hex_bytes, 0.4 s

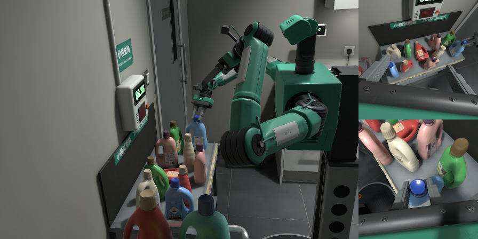R 49 685 1658, -41 75 -53, -79 0 61, 33. L 113 308 1131, -59 67 45, 61 1 79, 110. Base. Camera 1716, -3 38 92, 100 7 0

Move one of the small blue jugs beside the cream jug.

8C97D48915C67F1A81C9C800800800800800800000800800800
